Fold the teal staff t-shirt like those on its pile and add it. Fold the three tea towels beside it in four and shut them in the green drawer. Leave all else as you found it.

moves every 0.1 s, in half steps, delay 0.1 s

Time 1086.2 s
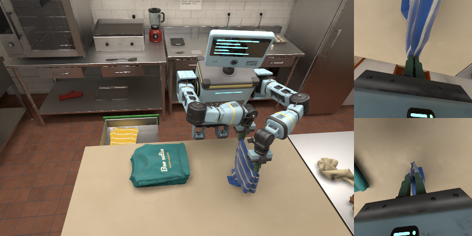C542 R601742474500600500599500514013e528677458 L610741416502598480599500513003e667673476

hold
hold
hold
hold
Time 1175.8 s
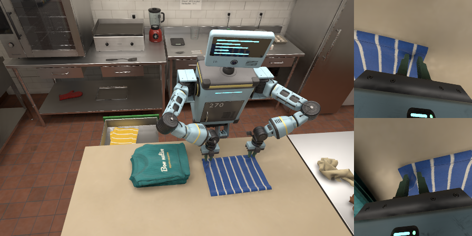C542 R557790471500600499599500513022e490698460 L633790480500600500599500514022e699698493

R490498499 L508498500
R492498500500500500507 L510498501500500500508
R490498502 L509496503
R489496500500500500505 L510496501500500500505
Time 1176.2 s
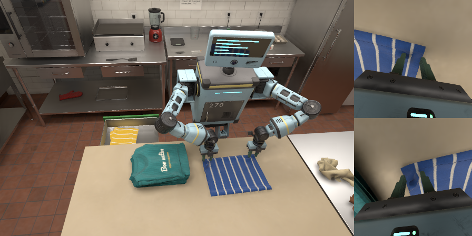C542 R555790471500600499599500513038e488698461 L635790480500600500599500514038e701697494

R489492497 L511492503
R490488499 L510490504
R493482502 L506484503
R494478500e496478502 L504478501
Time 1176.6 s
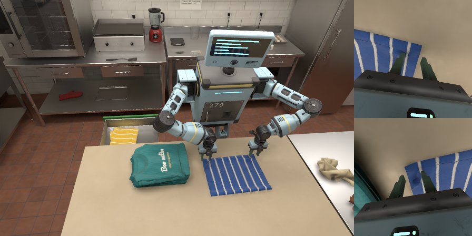C542 R552787471501600499599500513043e486697462 L637788481500600500599500514043e703696497

R497476500 L503474500
R499476501 L501476501
R499484501 L501486501
L500494500
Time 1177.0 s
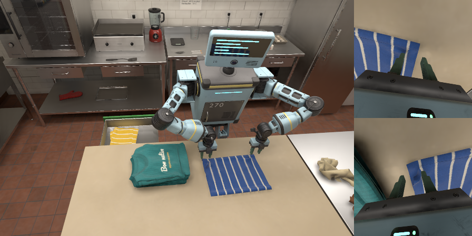C542 R552782471501600499599499513043e484692462 L637782481500600500599500514043e704693498

hold
hold
R503498503 L501494482
R506496503 L500486462
R510494504501500501500 L496478441500502500500e480478481
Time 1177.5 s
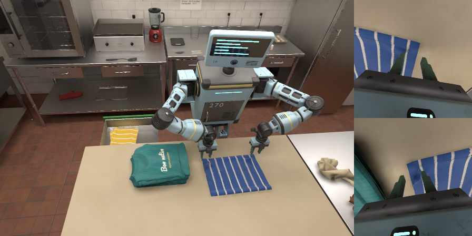C542 R552782471501600499599500513043e484692462 L637782480500600500599500514043e704692498

R516492507 L492476427
R521494509 L487480418
R527498512500498500500 L481490418
R534500510 L474494417
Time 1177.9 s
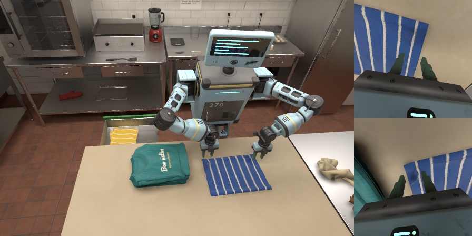C542 R555780472500600500599500513043e488692461 L636777465500600500599500513043e699689493

R540502510 L468498420
R546504513 L463500423
R548506516e555508486 L457500426
R554506516e561508489 L453500428e433506461
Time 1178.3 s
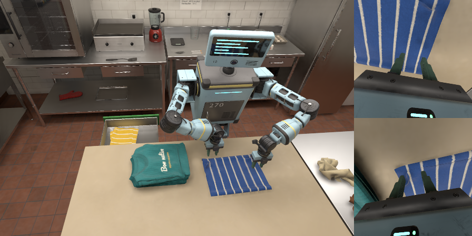C542 R564781475500600500599500514043e497694458 L629776447500600500599500513043e689690485

R558506514e561512491 L449500429
R563508515e564516494 L446504435499500499500
R566516518e568522495 L443516441
R568516515e571522501 L442524445
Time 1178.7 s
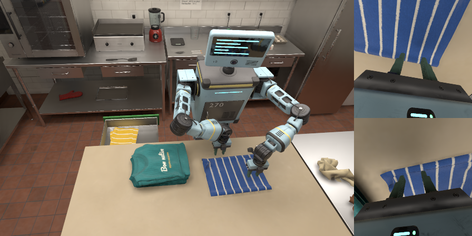C542 R577783478499600500599501514043e511696456 L617777431500600500599500513043e673693476

R568518515e568522504 L442532451
R557518513e555520506 L452530463
R541514509e540516505 L467524477
R521506504 L484512488
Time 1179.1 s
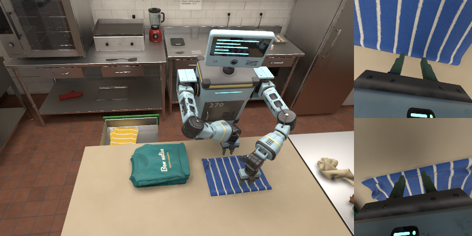C542 R591787481499600500599501514043e526701457 L605783421500600501599500513043e655700472

R507502501
hold
hold
L504520501
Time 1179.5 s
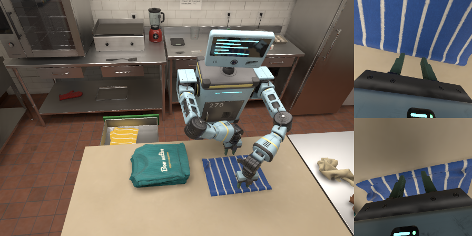C542 R594787481499600500599501514043e529702457 L603784419500600500599500513043e652702472

L506538503
L504530504
hold
hold
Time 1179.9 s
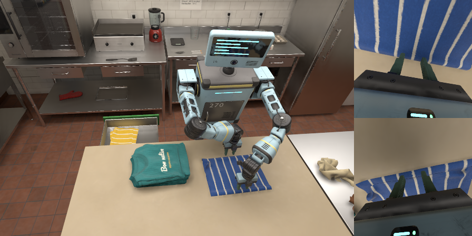C542 R594787481499600500599501514043e528702457 L604790420500600500599500513043e652705472

hold
hold
L501504499
L500508500
L500512500
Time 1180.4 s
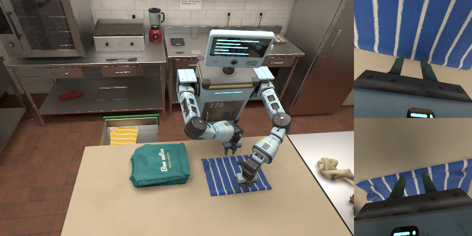C542 R594787481499600500599501514043e528702457 L604790420500600500599500513043e652705472

L500512500
L500510500
L500510500
L500512500
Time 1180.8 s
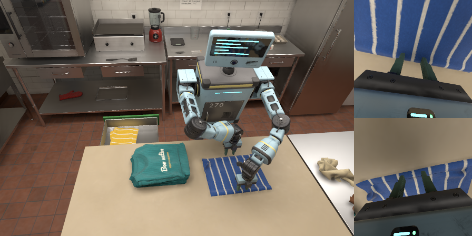C542 R594787481499600500599501514043e528702457 L604793420500600500599500513043e651707472

L500512500
L500510500
L500510500
L499510499501500501500
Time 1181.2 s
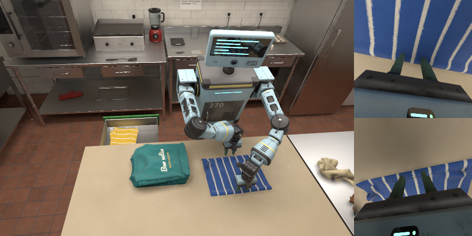C542 R594787481499600500599501514043e528702457 L604795420500600500599500513043e651708472

L497508500
L500500500500500500500
hold
hold
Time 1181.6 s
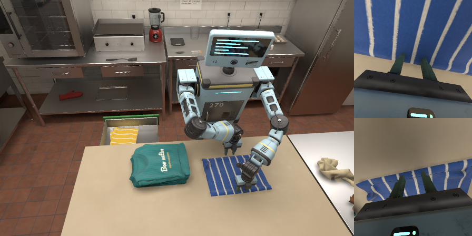C542 R594787481499600500599501514043e528702457 L604796420500600500599500513043e650709472

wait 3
L500502500
L500504500
L500506500
L500508500
hold
hold
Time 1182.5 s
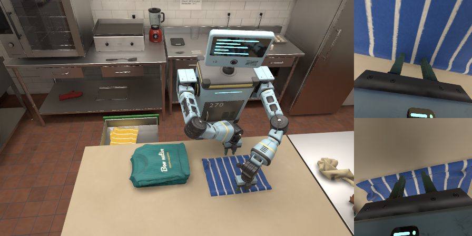C542 R594787482499600500599501514043e528702457 L604796420500600500599500513043e650709472

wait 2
L500508500500500500494
hold
L500506500
hold
L500506500500500500497
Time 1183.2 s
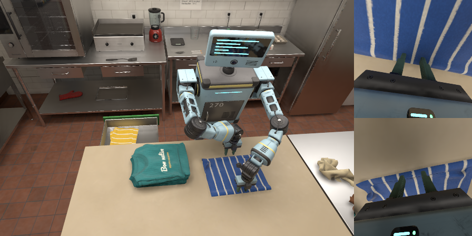C542 R594787482499600500599501514043e528702457 L604796420500600500599500513037e650709472

hold
L500508500500500500494
hold
L501508501500500500496
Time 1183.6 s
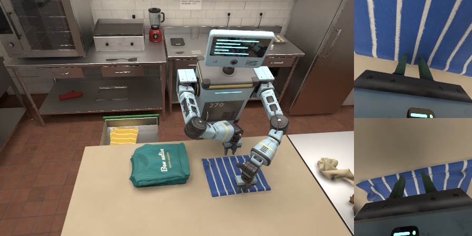C542 R594787482499600500599501514043e528702457 L604796419500600500599500513029e650709472

hold
L501508501500500500495
hold
L503508503501500499495
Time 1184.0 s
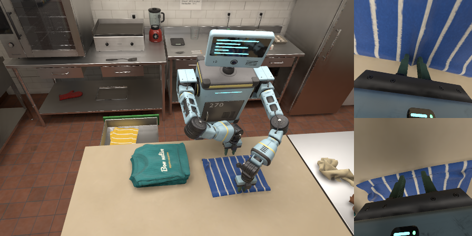C542 R594787482499600500599501514043e528702457 L604796419499600500599501513021e650709472

hold
hold
hold
L501508501500500500496
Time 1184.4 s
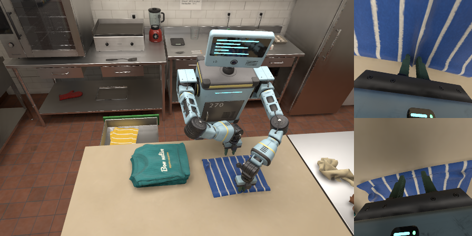C542 R594787481499600500599501514043e528702457 L604796420499600500599501514016e650709472

hold
L501508501500500500493
L501508501500500500494
hold
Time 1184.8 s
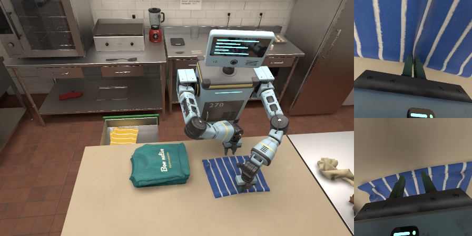C542 R594787482499600500599501514043e528702457 L604796420499600500599501514007e650709473

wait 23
L501510501
hold
L501508501
hold
hold
hold
hold
hold
hold
hold
hold
hold
hold
hold
hold
L501510501
hold
L501508501
hold
hold
hold
hold
hold
hold
hold
hold
hold
hold
L501510501
hold
L501508501
hold
hold
hold
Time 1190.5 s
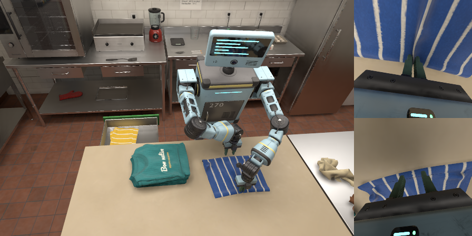C542 R594787482499600500599501514043e528702457 L604796420499600500599501514007e651709472

L500502500
L501502501501500499503
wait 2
L500504500500500500497
L500504500500500500495
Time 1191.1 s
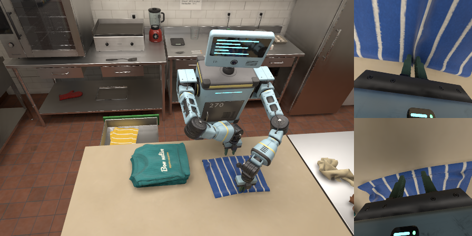C542 R594787481499600500599501514043e528702457 L604796420500600500599500514010e650709472

hold
hold
hold
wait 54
R499516504
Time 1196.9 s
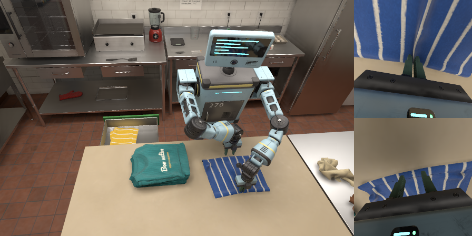C542 R594787481499600500599501514043e528702457 L604796420500600500599500514006e650709472

R499530507
R499522504501500499500
hold
hold
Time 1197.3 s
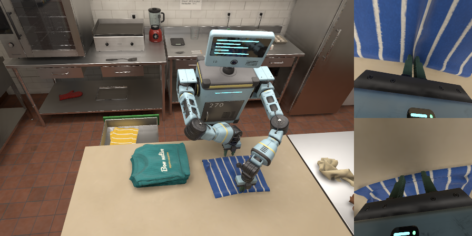C542 R593791482500600500599500514043e529705457 L604796420500600500599500514006e650709472

hold
R500502500
R500506500
R500510500
R500510500
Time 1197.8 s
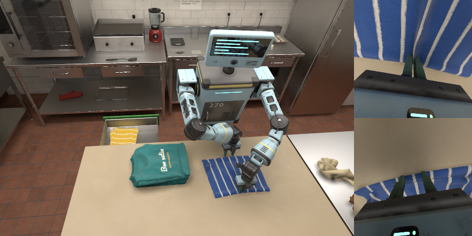C542 R593792482500600500599500514043e528706457 L604796420500600500599500514006e650709472

R500512500
R500512500
R500510500
R500510500499502501500
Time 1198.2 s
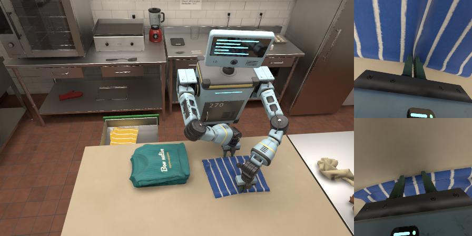C542 R593795482500600500599500514043e529707458 L604796420500600500599500514006e650709472

R500510500
R500500500500500500500 L500500500
hold
L500500500500500500490
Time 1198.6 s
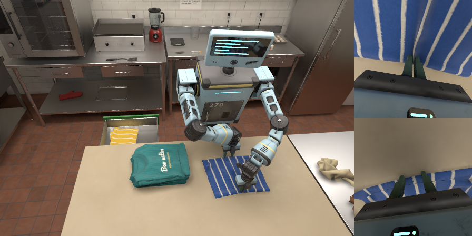C542 R593795483499600500599501513043e529708458 L604796420500600500599500513006e650709472

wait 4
R500502500
R500504500
R500506500
hold
R500506500
hold
hold
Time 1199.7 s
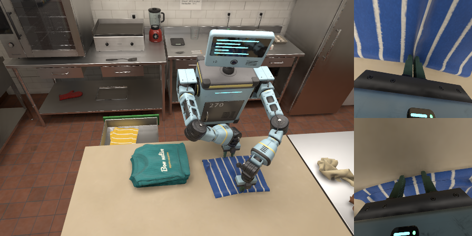C542 R593795482499600500599501513043e529708458 L604796420500600500599500513005e650709472

R500506500500500500494
hold
hold
R500506500501500499500
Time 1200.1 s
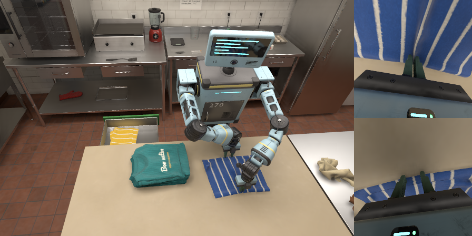C542 R593795482499600499599501513037e529708458 L604796420500600500599500513005e650709472

R500506500501500499497
hold
R500504500500500500494
hold
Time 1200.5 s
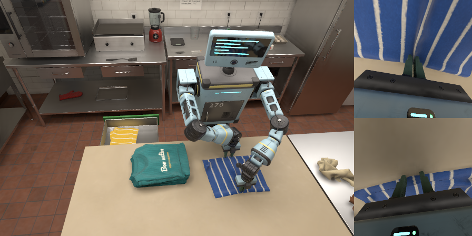C542 R593795482500600499599500513029e529708458 L604796420500600500599500513005e650709472

R500506500501500499496
hold
R499506501500500500496
hold
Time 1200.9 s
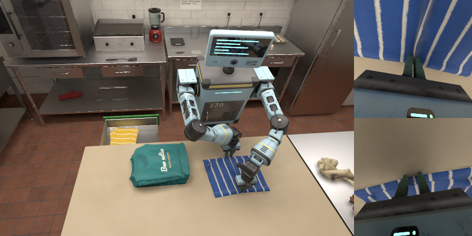C542 R593795482500600500599500513022e529708458 L604796420500600500599500513005e650709472

R501506501500500500495
hold
R500504500501498499495
hold
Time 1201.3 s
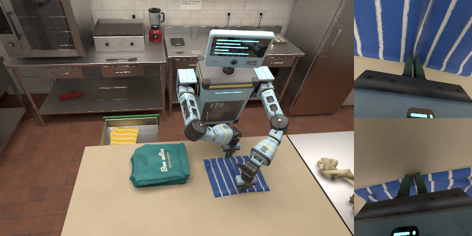C542 R593795482500600499599500513012e529708458 L604796420500600500599500513005e650709472

R500506500501500501494
R500506500501500501494
hold
hold
hold
